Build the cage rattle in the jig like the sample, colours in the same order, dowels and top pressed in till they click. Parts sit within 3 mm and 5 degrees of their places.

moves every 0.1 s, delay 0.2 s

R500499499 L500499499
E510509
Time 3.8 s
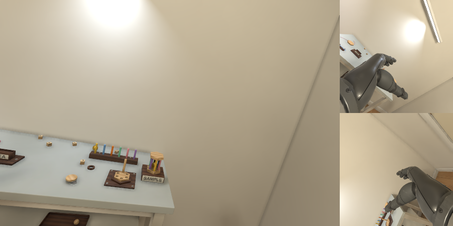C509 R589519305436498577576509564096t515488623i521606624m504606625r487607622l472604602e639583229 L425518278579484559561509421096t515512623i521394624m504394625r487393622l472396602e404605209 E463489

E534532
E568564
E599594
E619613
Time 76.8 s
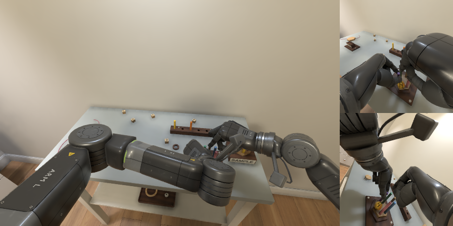C540 R533602329452582532431443544000t521544580i517547624m506544574r491533567l478538560e615602245 L528614330543579543566505425002t515466625i516442626m506457566r490459560l479460554e449578309 E508531

R511496491 L498480498i499495499m500502504r500501505l500501504
R511495492 L496475499m500501503r500501503
R508497493 L490476512500503501500m500500502r500500502l500500502e485483505
R506499495 L483480528500506501500m500499502e470481505
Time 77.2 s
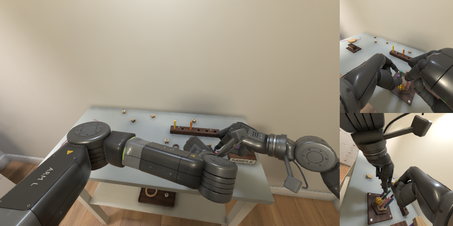C540 R538601325452582532431442544000t521544580i517547624m506544574r491533567l478538560e618600241 L528609329543579543566505425010t515471624i515435625m507458571r490460564l479461558e449576309 E508531

R504501496 L476489539500512500500e453483502
R505501496 L473495542499517500500m500499502r500500501
R506501494 L471498543500520501500i500501500
R506500494 L472499542500521501500
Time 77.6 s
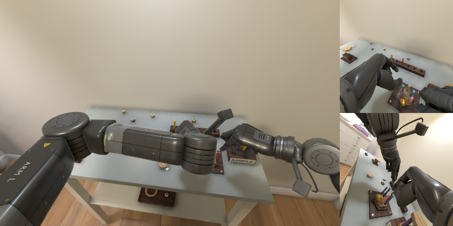C540 R540601324452582531431442544000t521544580i517547624m506544574r491533567l478538560e620599238 L521603341547580538557505418011t515471624i515435625m507457572r490460566l478461559e439569311 E508531

R506501494 L473500542500521501500e453491487
R506501495 L473501543500521501500e461490487
R505501495 L473503543500520501500e468492488
R504501496 L474508539500519500500e478496491
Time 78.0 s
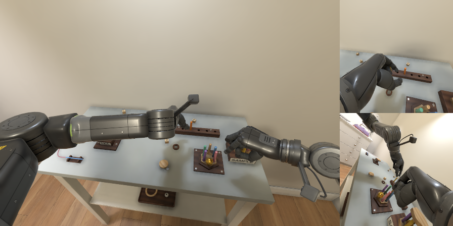C540 R544602322452582532431443544000t521544580i517547624m506544574r491533567l478538560e622598234 L511603357554581522532505405010t515471624i515435625m507457574r490460566l478461559e418566307 E508531

R503501496 L480516529500514500500
R503499497 L488524517500508500500
R502499497 L495526506
R501500498 L498520501
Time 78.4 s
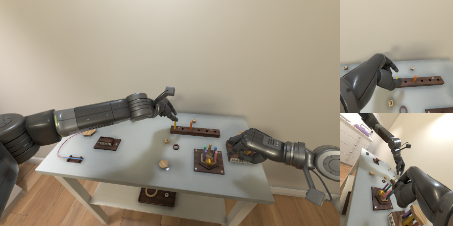C540 R545602320452582532431443544000t521544580i517547624m506544574r491533567l478538560e623597232 L503607371557582509509505401010t515471624i515435625m507457574r490460566l478461559e408564303 E508531

L500510499
R500499499 L500504499
hold
hold
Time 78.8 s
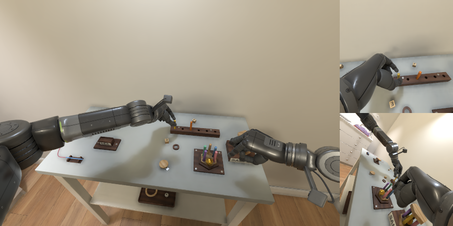C540 R546603320452582532431443544000t521544580i517547624m506544574r491533567l478538560e624597231 L502615372557582508508505400010t515471624i515435625m507457574r490460566l478461559e408568303 E508531

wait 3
L500500499t500496500i500504500
L500502499
Lt500496500i501504500
Lt500496500i501505500
hold
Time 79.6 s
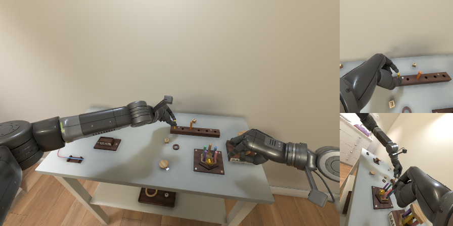C540 R546602320452582532431443544000t521544580i517547624m506544574r491533567l478538560e624597231 L502615372557582509508505400006t515469624i515438625m507457574r490460566l478461559e409569303 E508531

Lt500497500i500504500
Lt499496500i500505500
hold
Lt500498499i500503499r500500499
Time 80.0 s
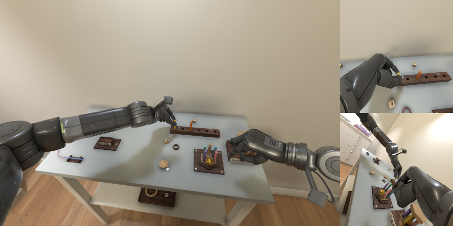C540 R546602320452582532431443544000t521544580i517547624m506544574r491533567l478538560e624597231 L502616372557582509508505400001t515465624i516443626m507457574r490460566l478461559e409569303 E508531

L499496500t501495498i501505497m500500497r500500497l501500498
L499489500
L500479498t501493498i501507498m500500497r500500497l501500497
L501472496m500500497r500500497e498484501
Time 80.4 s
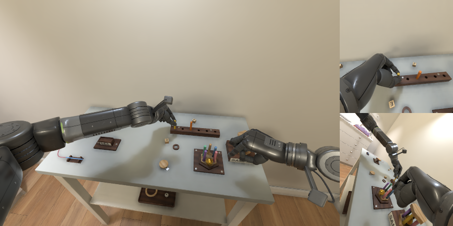C540 R546602320452582532431443544000t521544580i517547624m506544574r491533567l478538560e624597231 L502615372557582509508505400000t515465624i516444625m507457573r490460565l479461559e409569303 E508531

L503466492m500500497l500500498e497481501
L506460489500501500500e499479502
L511461481500502500500m500499498r500499498l500499498e499482501
L516467471500504500500e500485501
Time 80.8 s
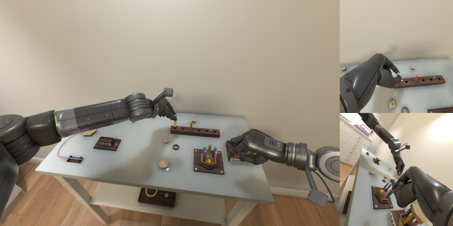C540 R546603320452582532431443544000t521544580i517547624m506544574r491533567l478538560e624597231 L503606371557582509508505400000t515464624i516444626m507457569r490460561l479461556e408563303 E508531

L520479462500506500500e502491501
L523490457500507500500m500500499r499499499e504496502
L525496455500508500500e506499503
L525499454500508500500e508501504
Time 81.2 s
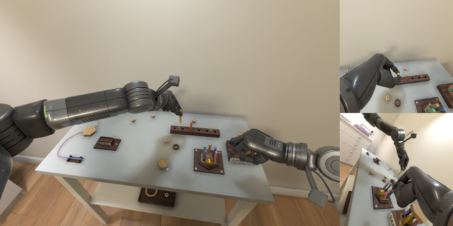C540 R546602320452582531431443544000t521544580i517547624m506544574r491533567l478538560e624597231 L509593360557582506503505400000t515464624i516445626m507456567r491459560l479460554e408557304 E508531

L525499454500508500500e511501505
L526498453500508500500e514500506
L526498454500508500500e516500507
L525498455500508500500e518501507
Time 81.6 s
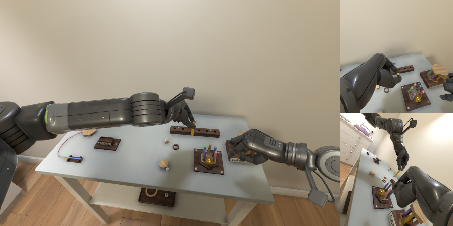C540 R546602320452582531431443544000t521544580i517547624m506544574r491533567l478538560e624597231 L519592342557582501493505400000t515464624i516445626m507456566r490459559l479460554e411557305 E508531

R500499499499499500500 L522504460500507500500e517504507
L516513471499505499500e514510504
R499499499500500500500 L509523484499503499500e508516502
L503527494
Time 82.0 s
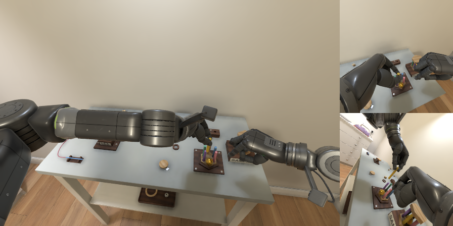C540 R546602320452582531431443544000t521544580i517547624m506544574r491533567l478538560e623597231 L529592324557582495482506402000t515464624i516445626m507456566r490459559l479460554e418558308 E508531

L500528500500501500500
L499526502
L499522502
L499517502
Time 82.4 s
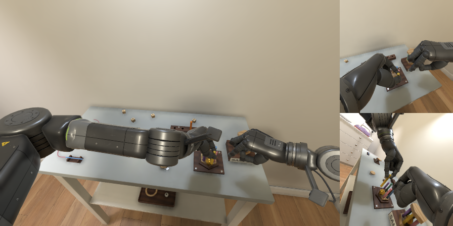C540 R546602320452582531431443544000t521544580i517547624m506544574r491533567l478538560e624597231 L532603321557582492480505402000t515464624i516445626m507456566r490459559l479460554e420565308 E508531

L499510501
L499504500
hold
hold
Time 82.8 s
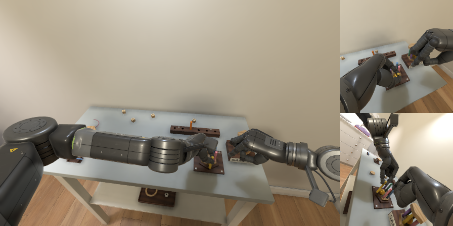C540 R546602320452582531431443544000t521544580i517547624m506544574r491533567l478538560e624597231 L532610322557582492479505402000t515464624i516445626m507456566r490459559l479460554e420570307 E508531

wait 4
R497499501 L499499501
R495499502 L499500504e500496500
R494499502 L499500505
R494500502 L499499506
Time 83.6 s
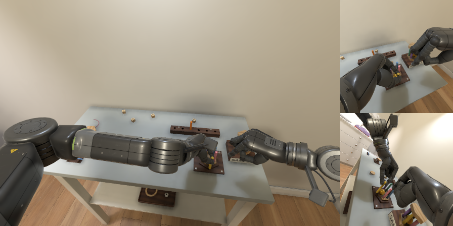C540 R546602320452582531431443544000t521544580i517547624m506544574r491533567l478538560e623597232 L532611322557582492479505402000t515464624i516445626m507456566r490459559l479460554e420570307 E508531

R494500502 L500499505
R494500503 L500498506
R494499503 L500499506
R494500502 L500499506
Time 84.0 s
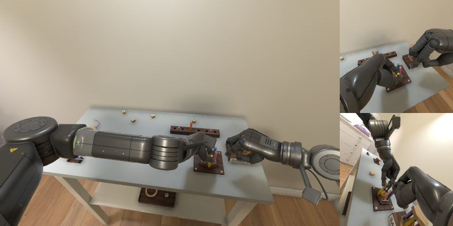C540 R544603321452582531431443544000t521544580i517547624m506544574r491533567l478538560e622598234 L532611324557582492479505402000t515464624i516445626m507456566r490459559l479460554e420569308 E508531

R494500502 L500499504
R494500502 L500498504
R494499503 L500498503
R494499503 L500499502
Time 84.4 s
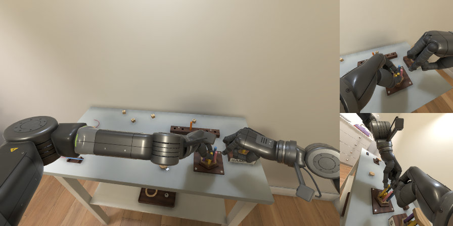C540 R542604322452582531431443544000t521544580i517547624m506544574r491533567l478538560e621599235 L532611327557582492479505402000t515464624i516445626m507456566r490459559l479460554e420569308 E508531

R494499502 L499499501
R494500502 L499499500
R494500502 L499499499
R494500502 L499499497
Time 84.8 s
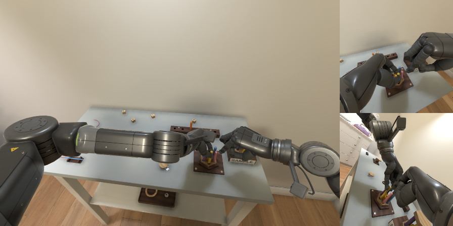C540 R540604324452582531431443544000t521544580i517547624m506544574r491533567l478538560e620600237 L532611328557582492479505402000t515464624i516445626m507456566r490459559l479460554e420569308 E508531

R494499502
R494500503 L499500498
R490503505 L499501499
R487506507 L499502499
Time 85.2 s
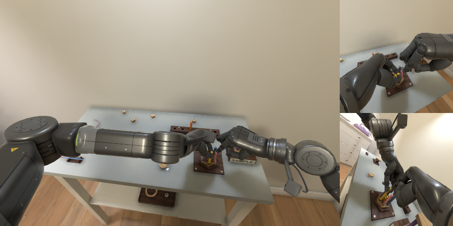C540 R538604325452582531431443544000t521544580i517547624m506544574r491533567l478538560e619601239 L532611328557582492479505402000t515464624i516445626m507456566r490459559l479460554e420569308 E508531

R490506505
R496504502 L499501499
R499502499
hold
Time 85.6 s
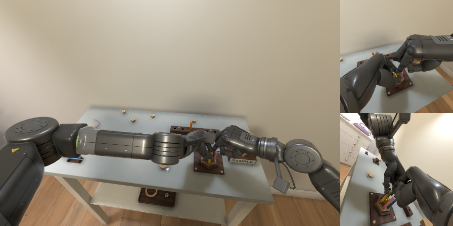C540 R534606328452582531431443544000t521544580i517547624m506544574r491533567l478538560e616603242 L532612328557582492480505402000t515464624i516445626m507456566r490459559l479460554e420570307 E508531

hold
hold
hold
R500503498 L499500500
